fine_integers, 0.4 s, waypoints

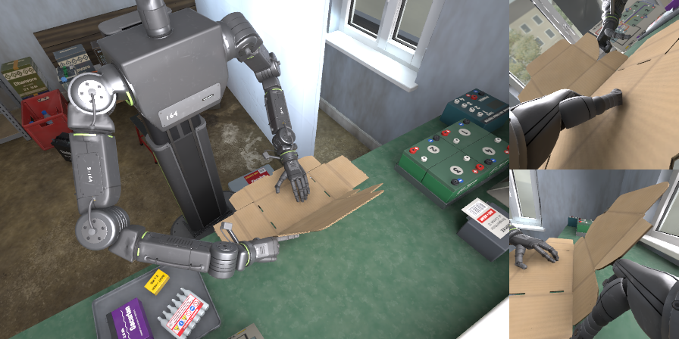R 454 -12 818, -38 41 -83, 59 80 12, 81, tips 14 -26 95, 20 122 79, 5 34 54, -8 32 49, -18 32 46. L 338 200 745, 40 -20 -89, -82 35 -45, 38, tips 72 -43 76, 18 -92 103, 4 -96 104, -10 -93 101, -25 -88 85. Base. Camera 787 -253 1616, -55 36 -75, 62 78 -8
45400,-1192,81759,-7725,-24889,-3943,8060,1416,-2624,9520,2034,12235,7937,453,3374,5356,-838,3169,4930,-1769,3173,4556,33810,19977,74540,-15695,23775,-5839,3837,7194,-4333,7605,1754,-9245,10275,368,-9615,10379,-1023,-9278,10138,-2457,-8810,8540,0,0,0

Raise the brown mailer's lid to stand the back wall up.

44318,-1676,83059,-6494,-26820,-3503,8060,1416,-2620,9515,2862,12800,6932,457,3342,5419,-867,3162,4950,-1684,3132,4582,33796,20033,73898,-15763,23844,-5552,3523,7022,-4132,7903,1789,-8910,10359,335,-8955,10525,-1055,-9011,10210,-2552,-8779,8552,45,64,-3
